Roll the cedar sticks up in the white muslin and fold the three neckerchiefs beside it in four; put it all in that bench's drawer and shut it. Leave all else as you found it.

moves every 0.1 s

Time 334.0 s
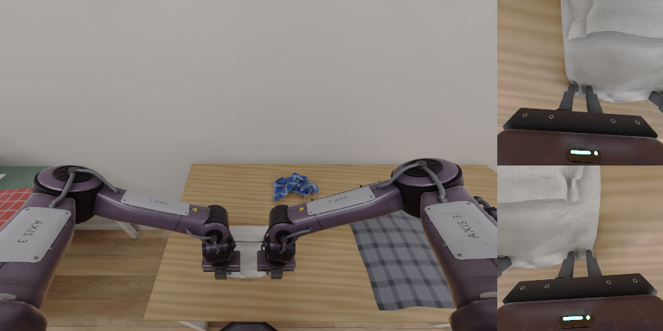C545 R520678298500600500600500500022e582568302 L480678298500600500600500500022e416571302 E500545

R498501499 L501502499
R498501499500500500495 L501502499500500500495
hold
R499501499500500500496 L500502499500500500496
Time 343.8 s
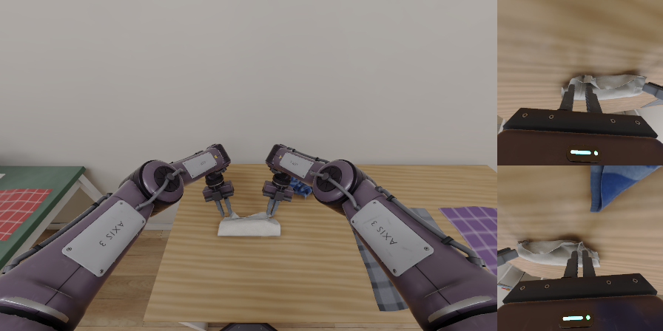C545 R522669347474586456597523488008e547572304 L479669347526586456597477511027e453572305 E500545

L497499497
R502498496
R501498496
hold
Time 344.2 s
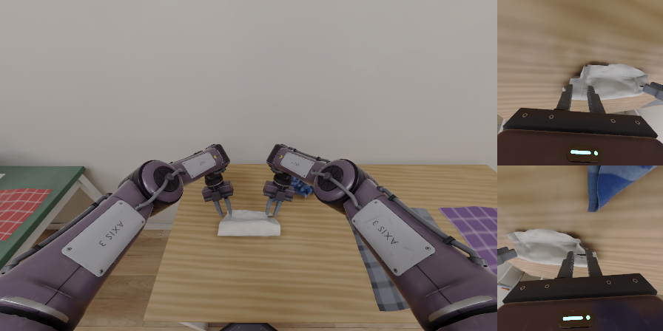C545 R523669347474586456597523488028e547572304 L478669347526586456597477511028e453572305 E500545

R500498498501501500500 L499498498501499500500
R501497501503500500500 L499496500503499500500
R502496503505500500500 L498495502505500500500
R502494504506500500500e504498501 L498495504506500500500e496498501
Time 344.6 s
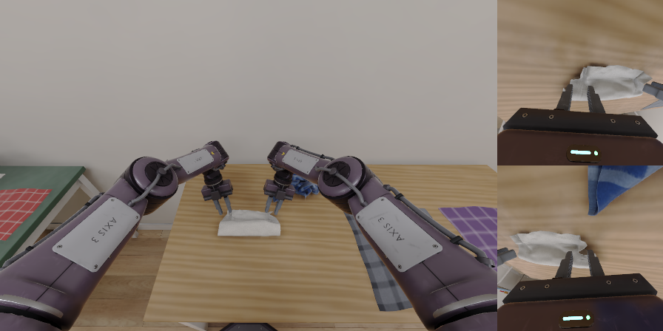C545 R523668349474588461597524489028e549570305 L478668349526588460597476510028e451571305 E500545

R503494504506502500500e509498501 L497494504506498501500
R506494502506505499500 L494494502506495502500
R509493499505509497504 L492493499505491503504
R510492495503514496500 L490492495503487504500
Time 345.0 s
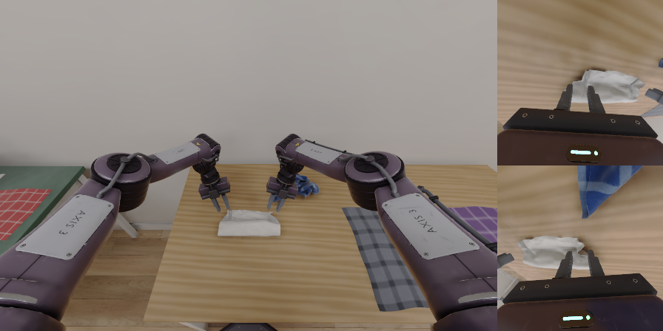C545 R526665351473592471596522481028e561568305 L475666351526592471596479519028e439568306 E500545

R511492493502516496507 L488492493502484504507
R512493494502517496500 L488492493501483504500
R512493494501517496503 L488493493501484504507
R512493494501516496500 L489494494502484504500
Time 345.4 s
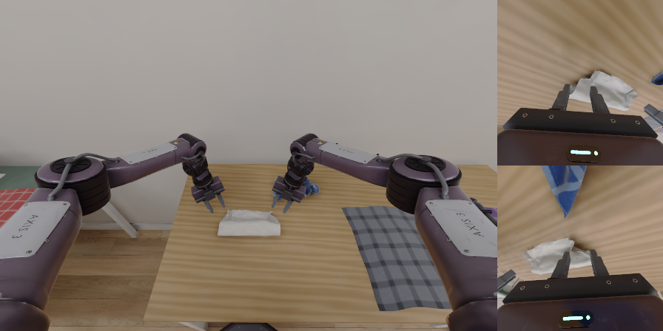C545 R531662349473594480589516457038e579567302 L470663350527594480589484542038e421567303 E500545

R512494495501516496500 L489494494501483504503
R512494495501517496500 L488493495501483504500e480497491
R512493494502517496505 L488493495502484504500e482496493
R512493494502517495500 L488493495502484504500
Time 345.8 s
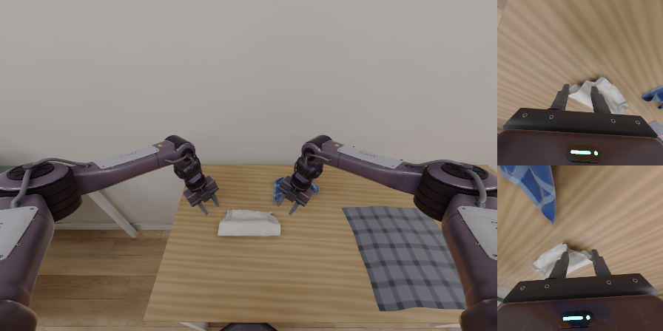C545 R537660347475596489576512436043e591566297 L465660348525596489576488563041e409566298 E500545

R512494495501516496503 L488494495501483504505
R512494496501516496500 L487494495501483505500
R512494495502516496503 L488494495502484505503
R512494495502515496500 L489494495502485504500
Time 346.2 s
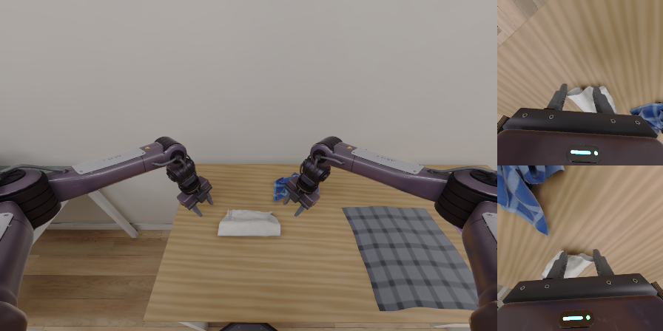C545 R542657346480598497558510419049e599566292 L459657346520598497558491581049e402566294 E500545

R510495496501512497500 L491495495501488503500
R506496497500508498500 L494497496500492502500
R503498498500504498500 L497498498500496501500
R501499499500502499500 L499499499
